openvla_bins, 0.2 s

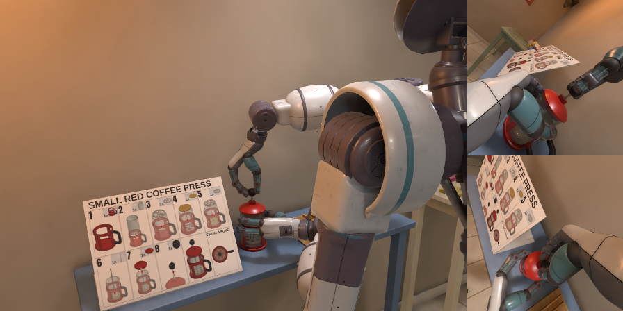R 59 114 1298, 33 93 13, -84 23 49, 18, tips 22 39 153, 33 76 154, 10 79 154. L 69 211 1319, -56 -10 82, 82 -20 53, 81, tips 22 -9 153, 30 -107 155, 6 -112 155. Base. Camera 699, -3 -96 -29

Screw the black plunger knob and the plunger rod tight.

127 128 128 130 199 151 7 128 128 128 128 128 128 128 128 128 128 128 128 128 128 128 142 128 128 128 128 128 128 128 128 128 128 128 128
